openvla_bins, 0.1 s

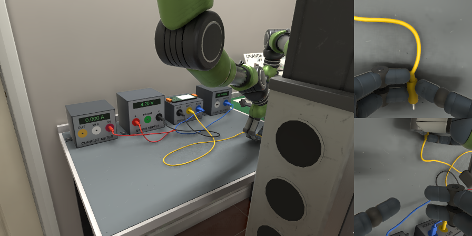R 307 -70 918, -44 90 -2, -54 -28 -80, 26, tips 0 -22 129, 12 21 130, -12 21 130. L 289 71 841, 3 91 41, 82 -26 51, 5, tips 0 11 128, 12 -12 130, -12 -11 130. Base. Camera 392, 1 -93 -38

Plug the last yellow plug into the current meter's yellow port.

128 128 128 128 128 128 54 128 128 128 128 128 128 128 128 128 115 120 122 128 146 135 0 128 128 128 128 128 128 128 128 128 128 128 128
